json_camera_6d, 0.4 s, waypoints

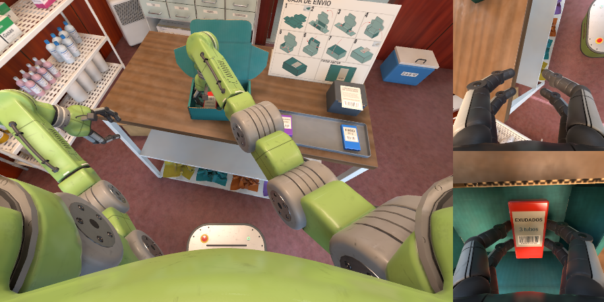R -65 -210 790, 2 36 93, -100 -4 3, 49, tips 19 -32 146, 18 34 146, -18 33 146, -18 -32 146. L -403 -81 674, 37 8 93, 0 100 -8, 44, tips 19 29 146, 18 -30 147, -18 -30 146, -18 29 146. Base. Head 0 63. Camera 641, 0 -45 -89
{"right": {"position": [-0.065, -0.210, 0.790], "rotation": [-0.045, 0.931, -0.363, -0.999, -0.036, 0.031], "gripper": 0.049, "thumb": [0.019, -0.032, 0.146], "index": [0.018, 0.034, 0.146], "middle": [-0.018, 0.033, 0.146], "ring": [-0.018, -0.032, 0.146]}, "left": {"position": [-0.403, -0.081, 0.674], "rotation": [0.928, -0.031, -0.370, 0.000, 0.997, -0.082], "gripper": 0.044, "thumb": [0.019, 0.029, 0.146], "index": [0.018, -0.030, 0.147], "middle": [-0.018, -0.030, 0.146], "ring": [-0.018, 0.029, 0.146]}, "base": [0.000, 0.000, 0.000], "head": [0.000, 1.098]}

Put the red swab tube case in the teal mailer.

{"right": {"position": [-0.065, -0.203, 0.804], "rotation": [-0.045, 0.934, -0.355, -0.999, -0.038, 0.026], "gripper": 0.034, "thumb": [0.019, -0.016, 0.142], "index": [0.018, 0.009, 0.140], "middle": [-0.018, 0.008, 0.139], "ring": [-0.018, -0.007, 0.140]}, "left": {"position": [-0.403, -0.081, 0.674], "rotation": [0.928, -0.030, -0.371, 0.000, 0.997, -0.082], "gripper": 0.044, "thumb": [0.019, 0.029, 0.147], "index": [0.018, -0.031, 0.146], "middle": [-0.018, -0.031, 0.146], "ring": [-0.018, 0.030, 0.146]}, "base": [0.000, 0.000, 0.000], "head": [0.000, 1.098]}
